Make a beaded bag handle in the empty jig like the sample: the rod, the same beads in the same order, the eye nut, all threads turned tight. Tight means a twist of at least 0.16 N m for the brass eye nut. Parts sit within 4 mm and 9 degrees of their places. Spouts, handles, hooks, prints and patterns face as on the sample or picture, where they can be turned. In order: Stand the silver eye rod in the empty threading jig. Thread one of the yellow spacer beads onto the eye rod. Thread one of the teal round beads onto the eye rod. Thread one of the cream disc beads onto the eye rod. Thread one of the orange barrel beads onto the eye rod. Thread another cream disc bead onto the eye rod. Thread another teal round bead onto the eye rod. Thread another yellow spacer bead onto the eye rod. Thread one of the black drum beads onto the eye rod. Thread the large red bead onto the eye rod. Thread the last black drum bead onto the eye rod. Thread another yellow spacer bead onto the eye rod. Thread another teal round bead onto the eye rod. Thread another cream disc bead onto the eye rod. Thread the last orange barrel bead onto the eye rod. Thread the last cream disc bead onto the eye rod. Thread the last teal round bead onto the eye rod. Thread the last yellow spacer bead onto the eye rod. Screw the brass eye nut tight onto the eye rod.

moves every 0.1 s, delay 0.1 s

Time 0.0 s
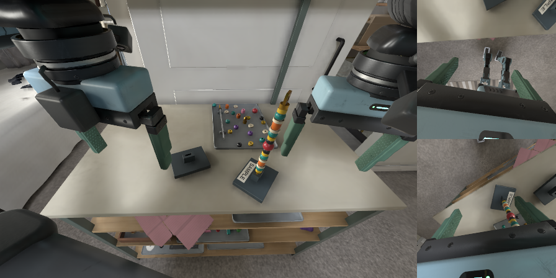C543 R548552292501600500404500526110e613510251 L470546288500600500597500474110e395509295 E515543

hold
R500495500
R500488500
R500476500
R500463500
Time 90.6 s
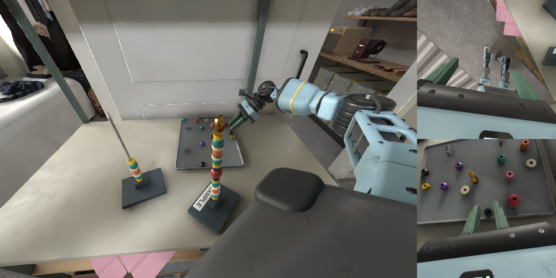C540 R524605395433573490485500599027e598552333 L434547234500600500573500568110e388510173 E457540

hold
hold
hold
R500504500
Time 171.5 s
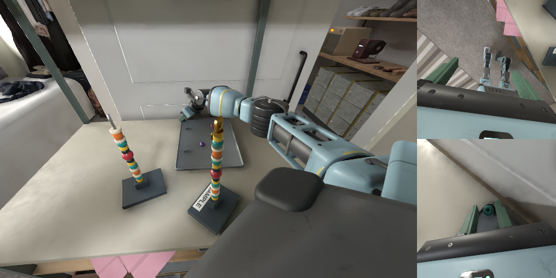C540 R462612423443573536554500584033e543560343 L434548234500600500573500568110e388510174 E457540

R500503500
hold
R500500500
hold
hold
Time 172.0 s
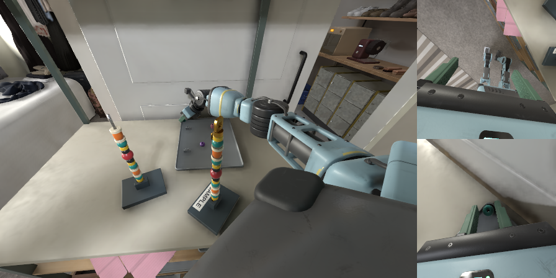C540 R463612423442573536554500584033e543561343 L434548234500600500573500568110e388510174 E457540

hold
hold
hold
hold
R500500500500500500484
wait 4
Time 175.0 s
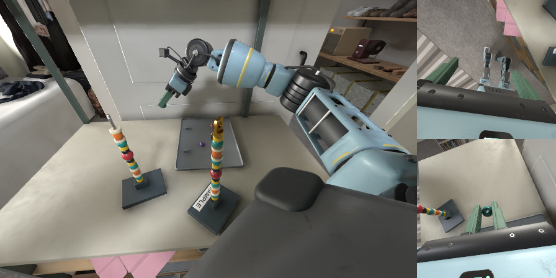C540 R455562371432573498497500600022e563541345 L434548234500600500573500568110e388510174 E457540

R493469455499484500500
R493469455499485500500
R494470455500485500500
R494470454500485500500
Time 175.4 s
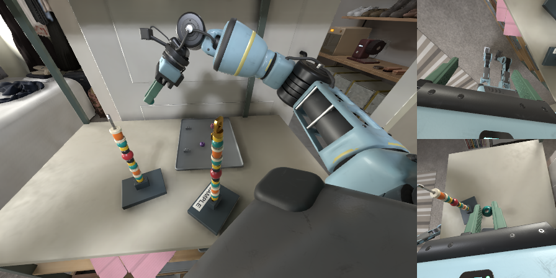C540 R452549352434573482474500597022e560537345 L434548234500600500573500568110e388510174 E457540

R494474454500486500500
R494481455500490500500e490489498
R494490458499494500500e493490498
R495497468499497500500
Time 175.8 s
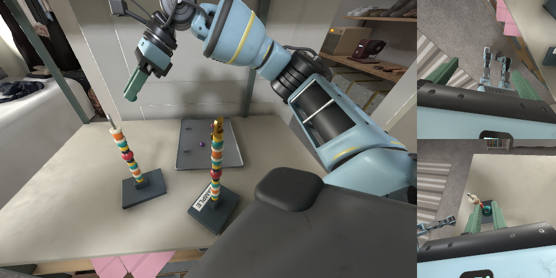C540 R450538332439574470456500590022e554532344 L434548234500600500573500568110e388510174 E457540

R497501479
R499501490
R499500497
hold
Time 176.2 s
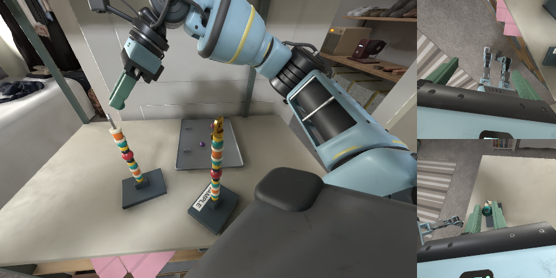C540 R449537322440573468454500589022e553530344 L434548234500600500573500568110e388510174 E457540

hold
R495500498
R490501495
R486501494
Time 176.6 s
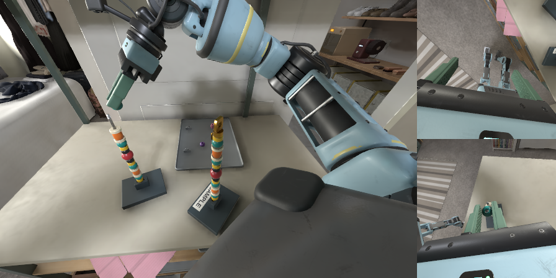C540 R447537321440573468454501589022e552530343 L434548234500600500573500568110e388510173 E457540

R486502494
R491504495
R496506497
R499507498
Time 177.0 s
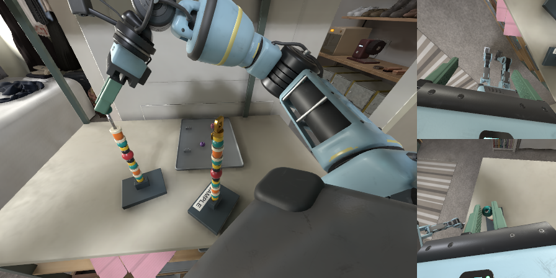C540 R443539319440573468454501589022e547530343 L434548234500600500573500568110e388510174 E457540

R499508499
R499510500
R500512500
R501515500
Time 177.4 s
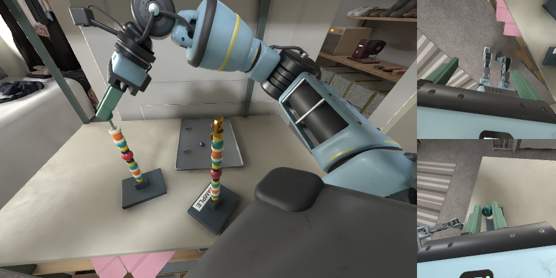C540 R442543318440573468454500589022e547531343 L434548234500600500573500568110e388510174 E457540

R501516500
R500514501
R500510500500500500513
R500505500
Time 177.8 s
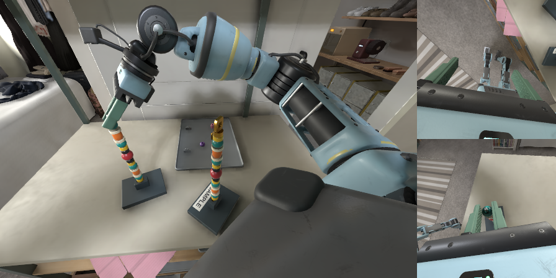C540 R442549318440573468454500589022e549534344 L434548234500600500573500568110e388510173 E457540

hold
R500500500
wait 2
R506499503
R514499507500499500496
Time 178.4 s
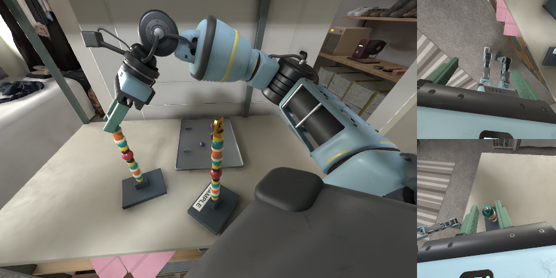C540 R442550318440573468454500589035e549535344 L434548234500600500573500568110e388510174 E457540

R526501513
R534505517500498500500e533504501
R538515517500493500500
R537526515500489500500
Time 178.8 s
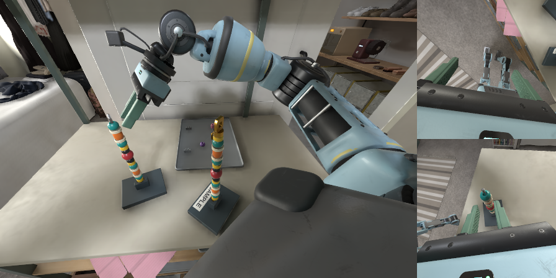C540 R452550323440573467452500588031e559536344 L434547234500600500573499568110e388510173 E457540

R537532514500487500500
R537535514500487500500
R536535514500486500500
R536535515500486499500
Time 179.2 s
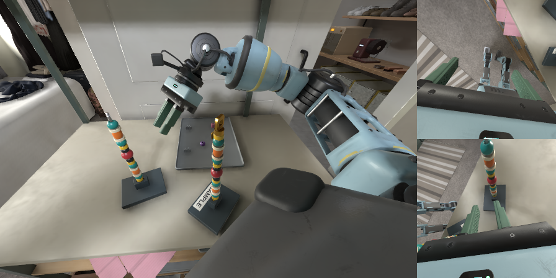C540 R468562330447573457438500578031e572544343 L434547233500600500573499568110e389509173 E457540

R537535515500487499500
R537535514500487500500e520509493
R537535514500486500500e516505494
R537535515500486500500e512507495
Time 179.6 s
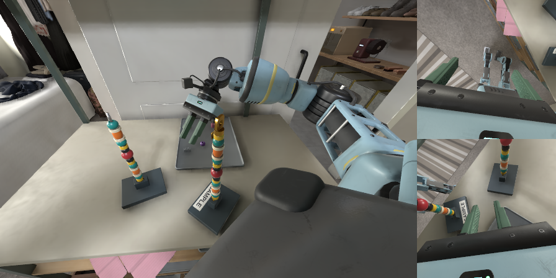C540 R484578336456573448423500564031e581550341 L434547234500600500573500568110e388510173 E457540

R536536515500486499500e509509496
R535534514501487499500
R527534511501490500500
R518532507500494500500
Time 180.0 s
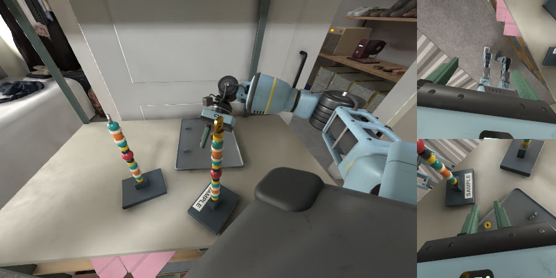C540 R499593343468573440412500547031e586554339 L434548234500600500573500568110e388510173 E457540

R509526504500497500500
R503518502
R500510501
hold
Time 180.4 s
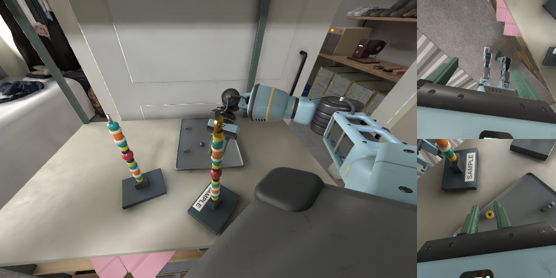C540 R504604345471573438409500542031e587557338 L434548234500600500573500568110e388510173 E457540

hold
hold
hold
R501504500
R501510500
